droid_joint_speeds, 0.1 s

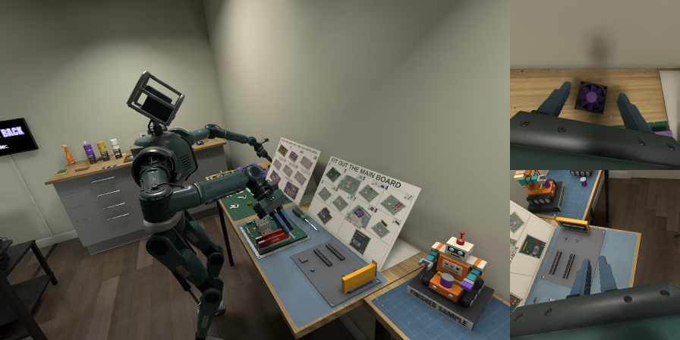R joints 93 76 -97 109 -133 81 86, 496 -487 186, 43 -51 -75, -76 -65 1, 14. L joints 89 63 -117 62 -75 30 -3, 601 538 61, 58 2 -81, 3 -100 0, 78. Torso joints 438. Base. Camera 383 -1113 643, 5 93 -36, 99 -10 -13

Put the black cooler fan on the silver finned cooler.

[0.00, -0.01, 0.00, 0.00, 0.00, 0.01, 0.00, 0.87, -0.15, -0.06, 0.04, -0.10, 0.09, -0.08, -0.09, 0.29, -0.001, 0.000, 0.000, 0.00]
